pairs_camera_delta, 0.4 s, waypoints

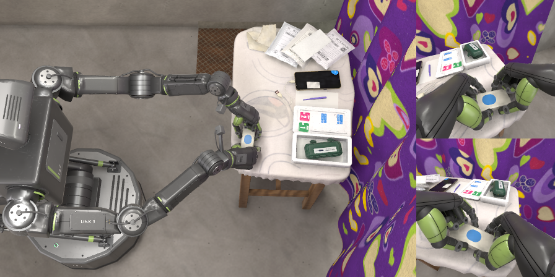R 134 31 1710, 11 -20 97, 99 9 -9, 23, tips 19 21 124, 16 73 124, 6 44 66, -10 41 58, -21 41 53. L 130 -7 1709, -4 77 64, -99 -11 7, 19, tips 13 -29 123, 14 -82 124, 6 -45 62, -10 -43 56, -22 -42 50. Camera 1610, -3 -38 -92

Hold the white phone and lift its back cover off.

R: position x=+1 y=+8 z=+14 rotation rx=-0.8 ry=-0.6 rz=+0.8 grip=-15 thumb thumb_x=+2 thumb_y=+49 thumb_z=-23 index index_x=+8 index_y=-52 index_z=-27 middle middle_x=+0 middle_y=+1 middle_z=-3 ring ring_x=-1 ring_y=+2 ring_z=-2 little little_x=+0 little_y=+1 little_z=-2 | L: position x=-1 y=-3 z=-9 rotation rx=-0.3 ry=+0.3 rz=+0.0 grip=-15 thumb thumb_x=+7 thumb_y=-38 thumb_z=-19 index index_x=+10 index_y=+59 index_z=-27 middle middle_x=+0 middle_y=+0 middle_z=+0 ring ring_x=+0 ring_y=+0 ring_z=+0 little little_x=+1 little_y=+1 little_z=+1
